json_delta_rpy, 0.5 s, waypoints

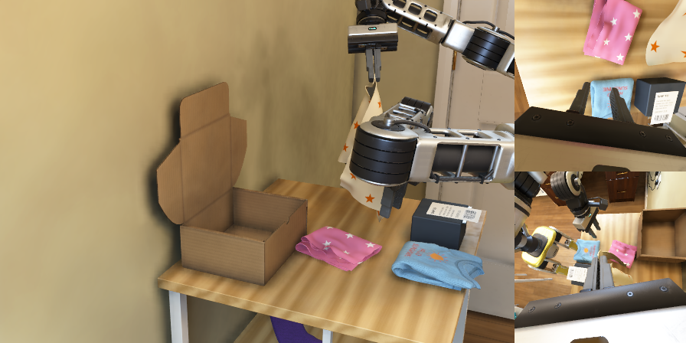R 479 53 385, -42 49 -76, 81 58 -7, 2. L 333 193 154, 20 -9 -97, 5 -99 10, 37. Base. Camera -257 1237 652, 64 -69 -34, -74 -68 0

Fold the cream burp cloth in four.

{"right": {"position": {"x": -0.1, "y": -0.1, "z": 0.0}, "grip": 0.00}, "left": {"position": {"x": 0.2, "y": -0.1, "z": 0.0}}, "base": {"forward": 0.0, "left": 0.1, "turn_left": 0.0}}
